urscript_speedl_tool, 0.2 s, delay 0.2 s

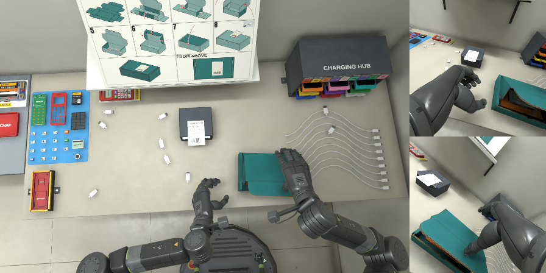R 242 974 107, -4 97 22, -15 -23 96, 96, tips 16 -9 124, 21 106 124, 4 106 125, -13 107 122, -28 104 103. L 52 1038 51, 60 73 33, 53 -5 -84, 41, tips 15 -19 124, 21 -75 125, 4 -75 125, -13 -76 122, -27 -77 109. Base. Camera 1984, 0 98 22, 100 0 0

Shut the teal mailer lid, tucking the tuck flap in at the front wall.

speedl(in_tool([0.011, -0.021, 0.018, 0.02, 0.00, 0.03]), a=5) # right
rq_move(0) # right
set_thumb([0.009, -0.008, -0.005]) # right
set_index([0.000, 0.000, 0.000]) # right
set_middle([0.000, 0.000, 0.000]) # right
set_ring([0.000, 0.000, 0.000]) # right
set_little([0.000, 0.000, 0.000]) # right
speedl(in_tool([0.003, -0.029, 0.013, -0.25, -0.20, 0.55]), a=5) # left
rq_move(95) # left
set_thumb([0.000, 0.051, 0.000]) # left
set_index([0.000, -0.051, 0.000]) # left
set_middle([0.000, -0.054, 0.000]) # left
set_ring([0.000, -0.051, 0.000]) # left
set_little([0.002, -0.039, 0.000]) # left
set_base([0.000, 0.000, 0.00])
